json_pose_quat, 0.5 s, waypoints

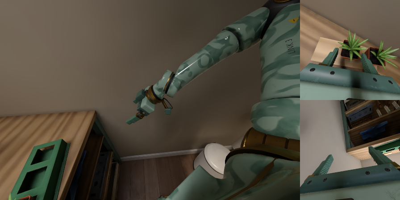R 464 -150 96, 46 52 -72, -76 65 -1, 110. L 602 563 73, 14 69 -71, 98 -18 1, 69. Base. Camera 174 -46 429, 62 -41 -67, -56 -83 0
{"right": {"position": [0.464, -0.150, 0.096], "rotation": [0.340, -0.388, 0.843, 0.152], "gripper": 0.110}, "left": {"position": [0.602, 0.563, 0.073], "rotation": [0.241, -0.711, -0.592, -0.296], "gripper": 0.069}, "base": [0.000, 0.000, 0.000]}

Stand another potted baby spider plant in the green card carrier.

{"left": {"position": [0.601, 0.562, 0.073], "rotation": [0.242, -0.709, -0.591, -0.299], "gripper": 0.052}}
